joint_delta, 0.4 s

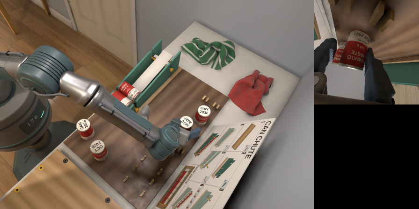R joints 2 64 59 52 64 -113, 773 146 57, 9 70 -70, -99 12 0, 72. Torso joints 199. Base. Camera 786 -282 885, -13 50 -86, 94 33 5

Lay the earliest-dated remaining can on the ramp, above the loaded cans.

R500503495499501503460 B500500500
